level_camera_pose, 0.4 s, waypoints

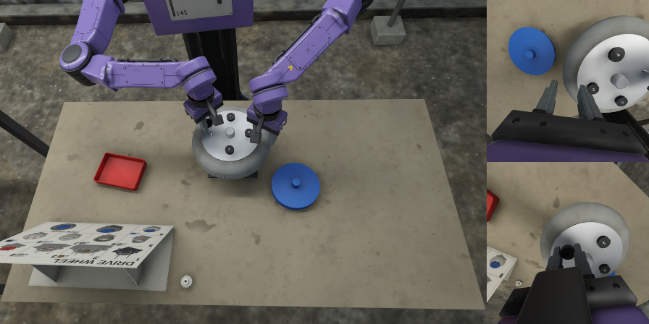R -129 760 479, 0 100 -1, 75 0 66, 26. L 39 756 431, 0 100 -1, -86 0 51, 40. Base. Camera 957, -3 91 42, 100 3 0
R468690370500600499575500566026 L510689358500600499414500551040 B500500500

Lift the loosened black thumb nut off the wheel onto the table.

R457696388500600500592500538000 L498689367500600500420500560040
